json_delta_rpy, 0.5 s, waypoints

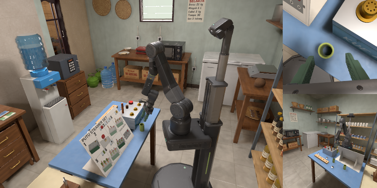R 310 -218 117, 39 9 -92, 22 -97 0, 59. Base. Camera 368 1012 998, -3 -88 -47, -100 6 -4

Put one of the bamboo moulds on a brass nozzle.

{"arm": {"position": {"x": -0.8, "y": 9.9, "z": -14.5}, "rotation": {"roll": -0.1, "pitch": 0.3, "yaw": 2.4}}}
